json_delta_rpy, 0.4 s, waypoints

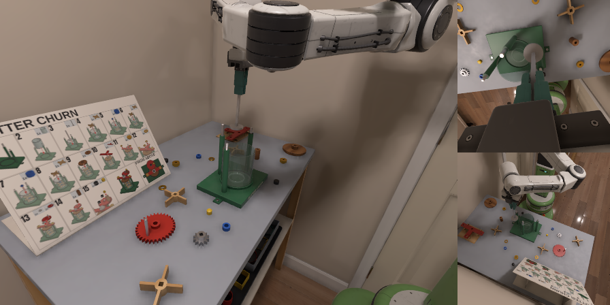R 723 63 309, 0 1 -100, 5 -100 0, 8. Base. Camera 359 724 472, 45 -76 -46, -84 -53 6

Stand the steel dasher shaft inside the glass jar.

{"arm": {"position": {"x": -42.3, "y": 56.6, "z": -20.6}, "rotation": {"roll": 0.1, "pitch": 0.5, "yaw": -1.8}, "grip": 0.00}, "base": {"forward": 0.0, "left": -0.1, "turn_left": 0.0}}
